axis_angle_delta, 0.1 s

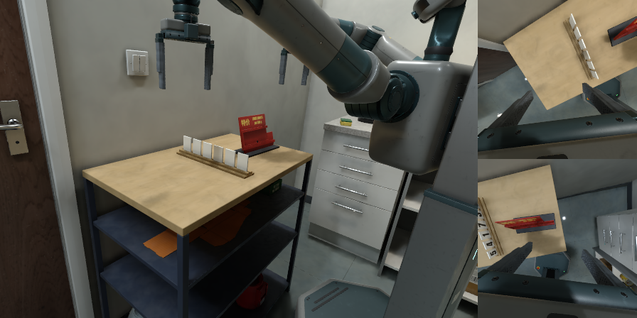R 597 3 318, 0 0 -100, 0 -100 0, 128. L 445 582 306, 0 0 -100, 0 -100 0, 128. Base. Camera -303 894 369, 77 -54 -33, -55 -83 7

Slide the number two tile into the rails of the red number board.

right position: 0.0 0.1 0.0; rotation: -0.96 -0.21 0.17 0.2
left position: 0.0 0.1 -0.1; rotation: -0.82 -0.55 0.15 0.2
base: 0.3 1.6 3.3
